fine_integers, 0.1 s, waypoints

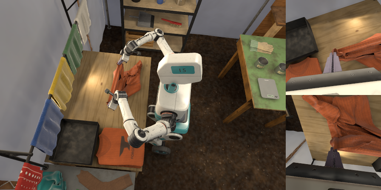R 499 -247 1005, 43 1 -90, -5 100 -1, 3. L 479 138 1004, 40 -9 -91, -13 -99 4, 3. Base. Camera 203 672 2304, 3 -46 -89, -98 -18 6
49947,-24738,100465,-671,26990,-26,276,47935,13842,100374,29982,-1885,6369,287,0,0,0

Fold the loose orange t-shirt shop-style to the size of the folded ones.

46929,-24281,101795,-631,27065,-36,261,45760,14306,101662,30149,-2388,5631,0,-62,-4,1
